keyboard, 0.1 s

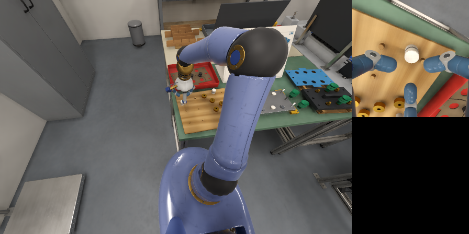R 40 566 489, 1 100 1, -6 -1 100, 38, tips 0 -27 132, 23 14 132, -23 14 133. Base. Head -9 57. Camera 635, 0 84 54, 100 0 0

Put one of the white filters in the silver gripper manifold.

> a1 f7 w1 x1
